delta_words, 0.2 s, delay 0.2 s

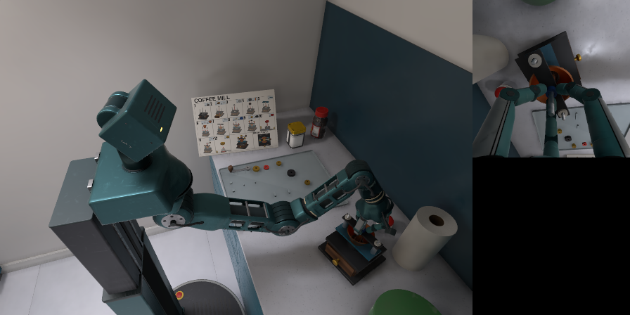R 384 815 517, -1 100 1, -93 -1 37, 19, tips 0 -18 152, 16 9 152, -15 9 152. Base. Camera 991, -3 68 73, 100 4 0

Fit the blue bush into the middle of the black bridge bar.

R right 0 open 16t500490501i505503500m493504500 B500500500
